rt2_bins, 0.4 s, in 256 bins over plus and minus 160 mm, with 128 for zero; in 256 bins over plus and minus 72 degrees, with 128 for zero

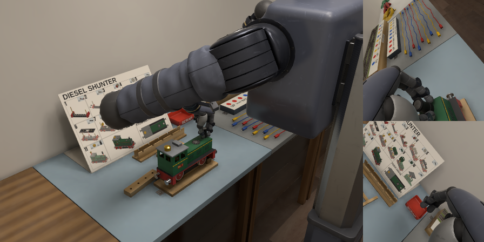R 439 -300 333, 0 0 -100, 94 34 0, 78, tips 15 0 124, 24 93 126, 7 93 126, -10 40 66, -21 39 59. L 398 -104 133, 1 -1 -100, -8 100 -1, 11, tips 17 -32 124, 24 -58 126, 6 -59 125, -10 -41 58, -21 -40 53. Base. Camera -257 766 774, 58 -66 -48, -75 -66 0

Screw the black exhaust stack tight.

0 128 128 128 128 128 128 48 128 128 128 128 128 128 128 128 128 128 128 128 128 128 128 125 127 129 127 128 77 255 128 128 128 128 128 128 128 127 128 128 127 127 128 127 127 128 128 128
